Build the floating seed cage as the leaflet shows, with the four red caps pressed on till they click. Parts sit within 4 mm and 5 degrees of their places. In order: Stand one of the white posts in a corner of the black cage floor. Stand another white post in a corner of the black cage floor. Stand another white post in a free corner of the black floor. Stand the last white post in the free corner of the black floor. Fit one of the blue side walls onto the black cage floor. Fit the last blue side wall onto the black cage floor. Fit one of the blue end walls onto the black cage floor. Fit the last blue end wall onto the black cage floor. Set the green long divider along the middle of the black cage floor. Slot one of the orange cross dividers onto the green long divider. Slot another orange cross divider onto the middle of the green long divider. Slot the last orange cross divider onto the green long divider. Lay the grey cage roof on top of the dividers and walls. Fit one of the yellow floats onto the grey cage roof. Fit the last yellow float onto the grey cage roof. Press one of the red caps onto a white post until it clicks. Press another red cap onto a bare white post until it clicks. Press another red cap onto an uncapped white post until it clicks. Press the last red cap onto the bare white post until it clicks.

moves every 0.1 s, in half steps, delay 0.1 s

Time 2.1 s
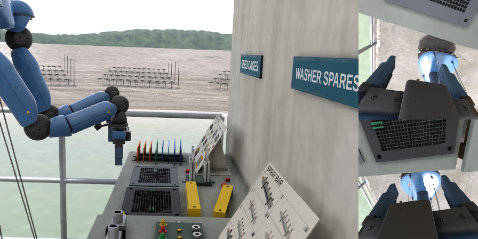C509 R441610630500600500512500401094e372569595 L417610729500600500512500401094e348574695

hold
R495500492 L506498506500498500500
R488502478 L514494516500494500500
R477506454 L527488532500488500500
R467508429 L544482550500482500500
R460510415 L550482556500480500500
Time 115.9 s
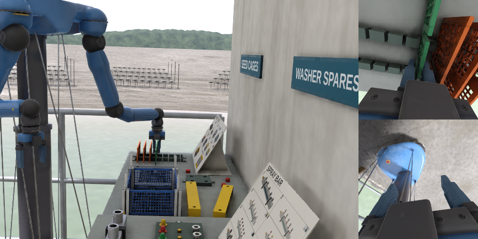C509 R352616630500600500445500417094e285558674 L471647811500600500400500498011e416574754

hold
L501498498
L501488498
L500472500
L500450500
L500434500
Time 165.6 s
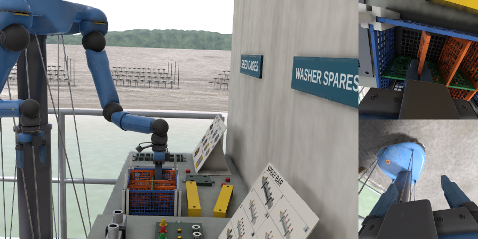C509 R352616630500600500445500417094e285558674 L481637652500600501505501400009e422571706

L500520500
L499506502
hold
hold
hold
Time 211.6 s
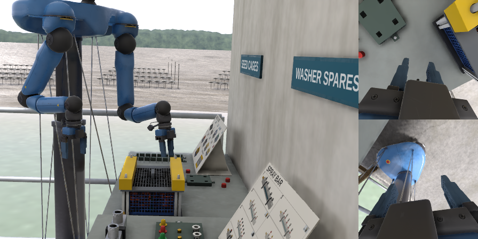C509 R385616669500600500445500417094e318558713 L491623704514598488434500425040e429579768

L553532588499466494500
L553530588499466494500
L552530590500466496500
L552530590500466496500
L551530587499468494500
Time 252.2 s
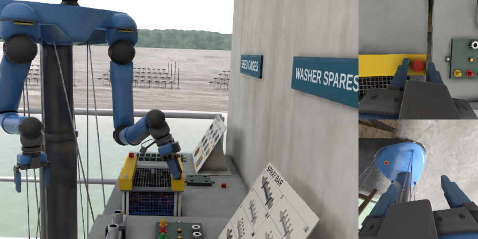C509 R367627592500600500423500436094e316569653 L502613601540591495486500401040e441590668

L500486500
L502468501
L509456515
L520454532501500503500
L534472558501500506500
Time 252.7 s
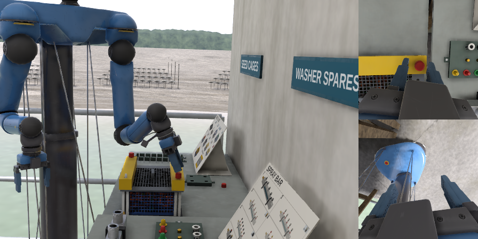C509 R367627592500600500423500436094e316569653 L504606604540592495486500401040e443589667

L548494578501500506500
L551512587501500506500
L551522587501500506500
L550528584501500506500
L549532583
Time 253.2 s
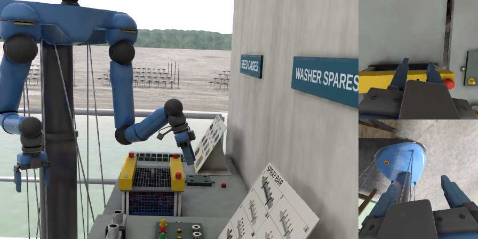C509 R367627592500600500423500436094e316569653 L517607625534594495486500401040e442590672

L549534583502500504500
L549534583502500504500
L552532583501500503500
L550534584501498503500
L549536583502498504500
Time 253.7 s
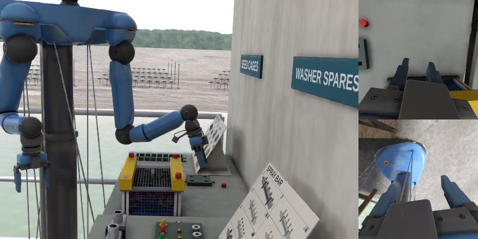C509 R367627592500600500423500436094e316569653 L531616648531595495486500401040e442590675

L549536583502500504500
L550534582501500503500
L547536582501500503500
L549536583
L549536583502500501500
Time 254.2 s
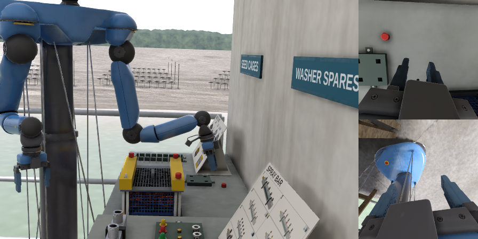C509 R367627592500600500423500436094e316569653 L545627672527596496486500401040e450589676

L550536582503500502500
L548536581
L540530568502500501500
L530524553
L521514535500498500500
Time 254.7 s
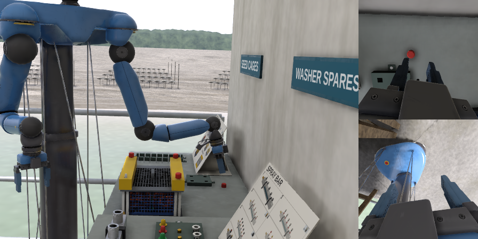C509 R367627592500600500423500436094e316569653 L557636692525597497485500401040e463586681

L511506516
hold
L500500500
hold
hold
L500512500
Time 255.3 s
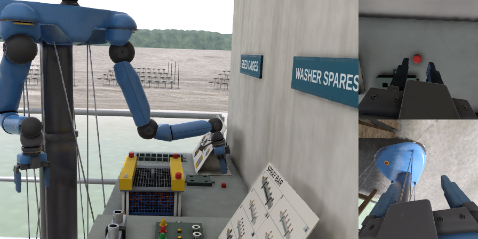C509 R367627592500600500423500436094e316569653 L560638696525597497486500401040e466585683

L500526500
L500546500
L500562500
L500560500
L499548502
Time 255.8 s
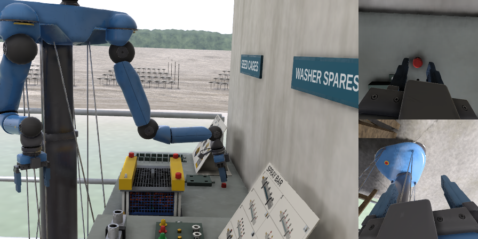C509 R367627592500600500423500436094e316569653 L560650696525597497486500401040e466585683

L497530501
L498514499
L498506499
hold
hold
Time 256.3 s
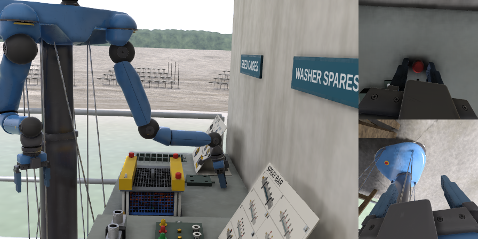C509 R367627592500600500423500436094e316569653 L559656696525597497486500401040e467585683

hold
L500498500500500500460
hold
L500500500
hold
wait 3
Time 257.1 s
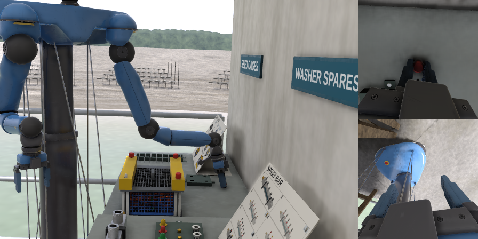C509 R367627592500600500423500436094e316569653 L559656696525597497486500401023e467585683

hold
L500492500
L500482500
L500464500
L500446500
L500444500
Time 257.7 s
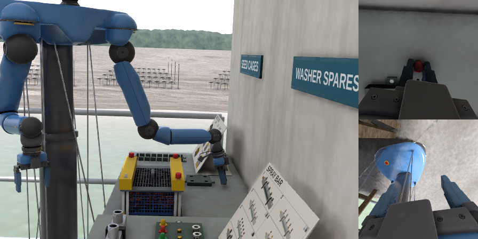C509 R367627592500600500423500436094e316569653 L559650696526597497486500401023e466585683

L500458500
L500476500
L500490500
hold
hold
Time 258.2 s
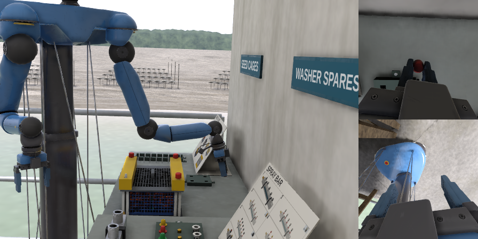C509 R367627592500600500423500436094e316569653 L559642696525597497486500401023e466585683

L490492489500504500500
L476482475500508500500
L455470455500512500500
L440458438500516500500
L431452430500518500500
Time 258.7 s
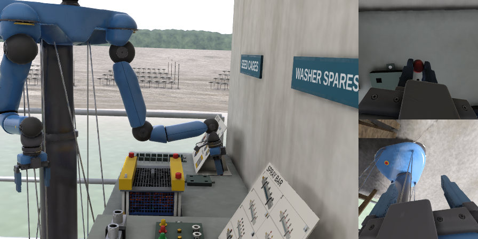C509 R367627592500600500423500436094e316569653 L552637689525597495479501402023e460587681

L430450427499518502500
L430452427499520502500
L430452427499520502500
L429452426499520502500
L428452428499520502500
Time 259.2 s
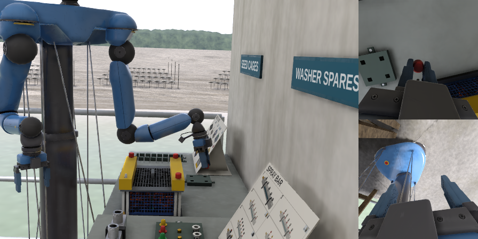C509 R367627592500600500423500436094e316569653 L533623669524597491462501407023e444590677

L428454428499522502500
L428456428499522502500
L424462425499524502500
L421468426499524502500
L420476425497524501500
